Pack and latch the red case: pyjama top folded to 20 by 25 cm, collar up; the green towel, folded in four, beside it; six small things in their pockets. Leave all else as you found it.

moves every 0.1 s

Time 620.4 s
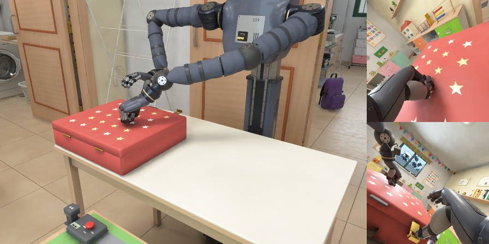C523 R443600576454564439462423449087t515496624i521598626m504598626r487598621l472599605e461527667 L447612508483599498597517519000t534433600i520458563m506460564r490462559l478463555e555549514

R498514498 Lt499507506
R497514496
R495514496 Lt500507506
R494514495
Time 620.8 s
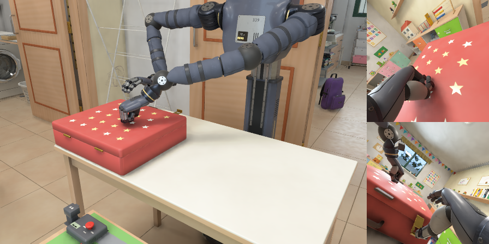C523 R442606576454564439462423449087t515496624i521598626m504598626r487598621l472599605e459531663 L447612508483599498597517519000t534433600i520458563m506460564r490462559l478463555e555549514

R494513494 Lt500507507
R495509494 Lt500508507
R495506496
hold
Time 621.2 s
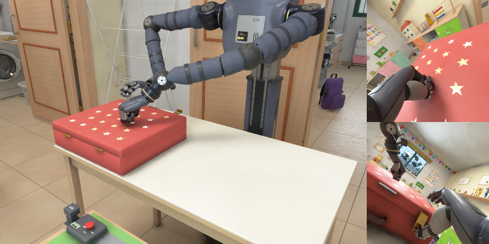C523 R441609574454564439462423449087t515496624i521598626m504598626r487598621l472599605e457533660 L447612508483599498597517519000t534434601i520458563m506460564r490462559l478463555e555548514

R497502498
Lt499508507
hold
Lt499509507
hold
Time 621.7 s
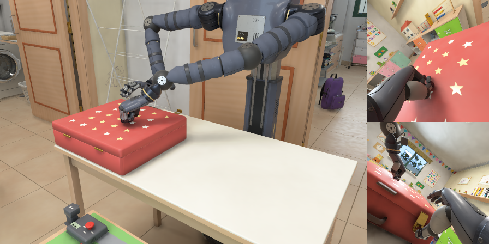C523 R440609574454564439462423449088t515496624i521598626m504598626r487598621l472599605e457533659 L447612508483599498597517519000t534434602i520458563m506460564r490462559l478463555e555548514

R497502499
R496503498
Lt500509507
hold
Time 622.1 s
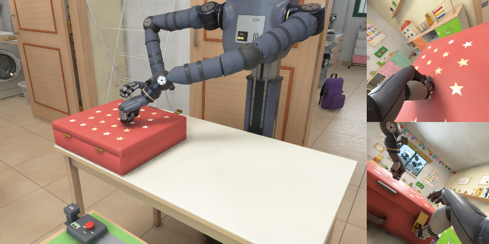C523 R440610573454564439462423449088t515496624i521598626m504598626r487598621l472599605e457534659 L447612508483599498597517519000t534434602i520458563m506460564r490462559l478463555e555548514

hold
hold
R498503498 Lt500509506
R498504497
R497504497500500499500
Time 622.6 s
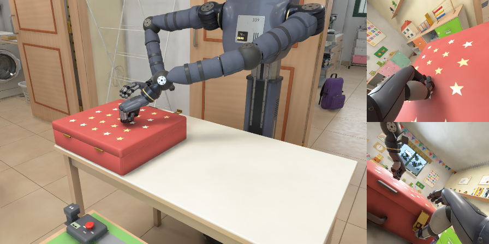C523 R440610573454564439462423449088t515496624i521598626m504598626r487598621l472599605e457534659 L447612508483599498597517519000t534434601i520458563m506460564r490462559l478463555e555548514

R497503497
R497503496 Lt500509506
R497503496
R497504497
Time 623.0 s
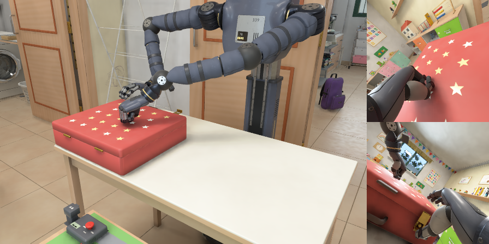C523 R439611572454564439461423449088t515495624i521598626m504598626r487598621l472599605e457535658 L447612508483599498597517519000t534434600i520458563m506460564r490462559l478463555e555548514

R496504497 Lt500508506
R496503497
R496503496 Lt500507506
R496503496
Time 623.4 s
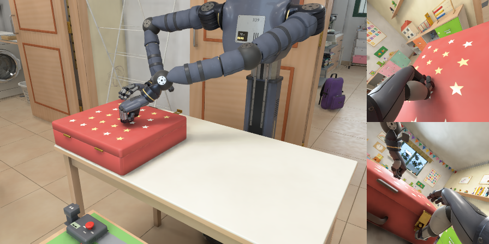C523 R439611571454565439461424449089t515494624i521598626m504598626r487598621l472599605e457535657 L447612508483599498597517519000t534434600i520458563m506460564r490462559l478463555e555548514

R495503495500499500500
R495502495t500504501
R495502495 Lt500507505
Rt500507502
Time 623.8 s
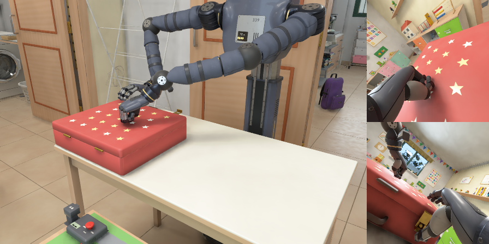C523 R438612570455565439461424448093t515490623i521598626m504598626r487598621l472599605e457535657 L447612508483599498597517519000t534434600i520458563m506460564r490462559l478463555e555548514

Rt500509503
Rt500510503 Lt500506505
Rt500512503
Rt500513502
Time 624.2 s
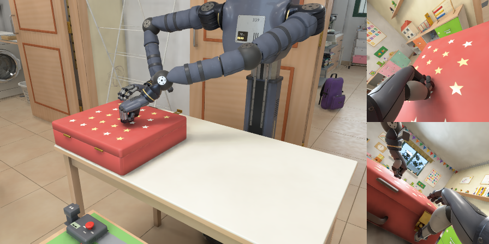C523 R438612571455565439461424448093t515491624i521598626m504598626r487598621l472599605e456535657 L447612508483599498597517519000t534434599i520458563m506460564r490462559l478463555e555548514

R497500497t501513502
R498500499t501514502
R499499500t501514502 Lt500505505
R500498501t500514502
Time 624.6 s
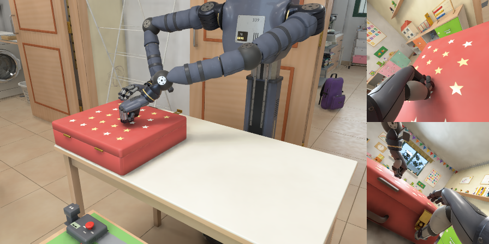C523 R439612571455565439461424448090t515494624i521598626m504598626r487598621l472599605e457535657 L447612508483599498597517519000t534434600i520458563m506460564r490462559l478463555e555548514

R501496501499501501500t500514501
R501495501
R499496501
R498496500 L500514499t500505505
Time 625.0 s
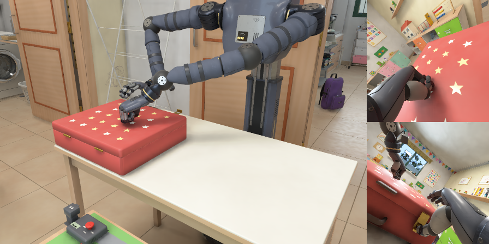C523 R440610573454564439462423449078t515505625i521598626m504598626r487598621l472599605e457534658 L447612508483599498597517519000t534433599i520458563m506460564r490462559l478463555e555549514

R498497499t500502501
Rt500495500
R498501499t500491500
Rt500491499
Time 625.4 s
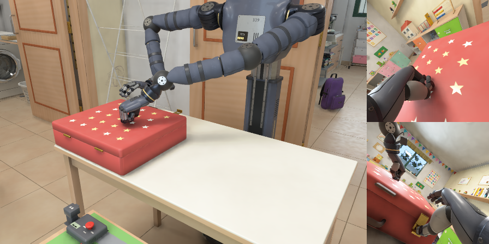C523 R440609572454564439462423449083t515500625i521598626m504598626r487598621l472599605e457534659 L447612507483599498597517519000t534433600i520458563m506460564r490462559l478463555e555549514

hold
hold
R497503498
R496504497t500499500 Lt499504504
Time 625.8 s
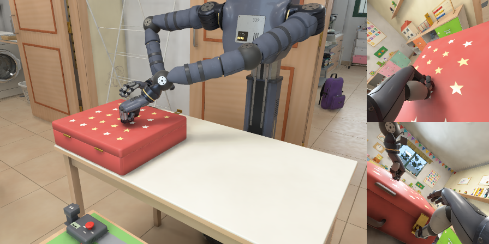C523 R440609572453564439462423449087t515496625i521598626m504598626r487598621l472599605e457534659 L447612508483599498597517519000t534433600i520458563m506460564r490462559l478463555e555549514

R496504496
R496503496
R496503496500500499500
R495504496
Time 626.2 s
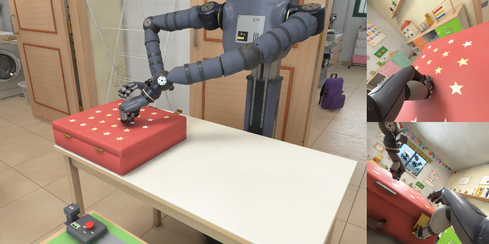C523 R439610571454564439461423449088t515495624i521598626m504598626r487598621l472599605e457534658 L447612508483599498597517519000t534433599i520458563m506460564r490462559l478463555e555549514

R495504496
R495504495 L500515500
R494505495t501502500
R494505495
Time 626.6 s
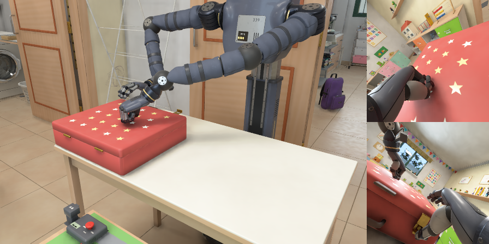C523 R439610571454565439461424448090t514493624i521598626m504598626r487598621l472599605e457534658 L447612508483599498597517519000t534433599i520458563m506460564r490462559l478463555e555549514

R494505495 Li500500501
Rt501505501
Rt501507502
Rt501508502
Rt502509502
R494502495t502510502
Rt502511502
R493501494
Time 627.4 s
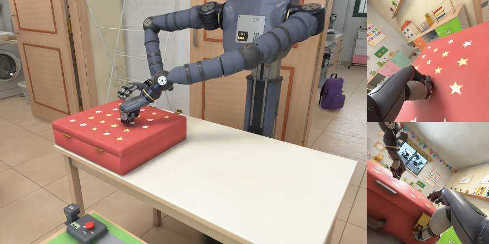C523 R438610571455565439460424448092t515491623i521598626m504598626r487598621l472599605e457535658 L447612508483599498597517519000t534433599i520458563m506460564r490462559l478463555e555549514

R493501493t502513503
R493501493
R493501493t501515503
R492501492t502517503 L499515499
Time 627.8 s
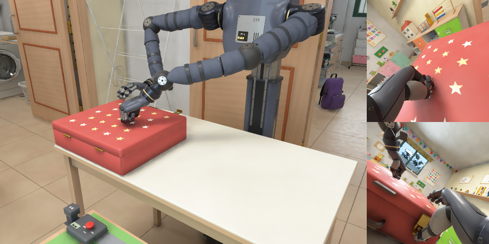C523 R438610570455566440460425448094t515489623i521598626m504598626r487598621l472599605e457534658 L447612508483599498597517519000t534433599i520458563m506460564r490462559l478463555e555549514

R492501492t502519503
R492501492t502520503 Lt500505505
R492501492t501520503
Rt502521503
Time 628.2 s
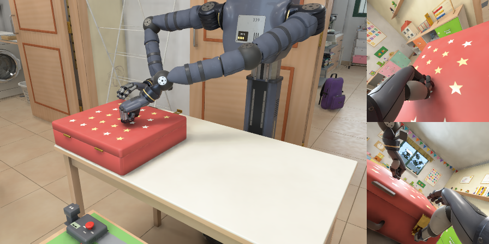C523 R438610570455566440460425447093t515490623i521598626m504598626r487598621l472599605e457534658 L447612508483599498597517519000t534433599i520458563m506460564r490462559l478463555e555549515

Rt502523503 Lt500506505
Rt502524503
Rt502525503
R494501494t502525503
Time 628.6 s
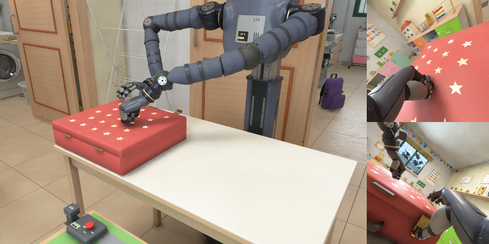C523 R438609570455566440460425447089t515495624i521598626m504598626r487598621l472599605e457534658 L447612508483599498597517519000t534433599i520458563m506460564r490462559l478463555e555549515

R499502500t502523502 L499516499
R505501506
R513497510498499501500
R521494510t501508500 L500515499
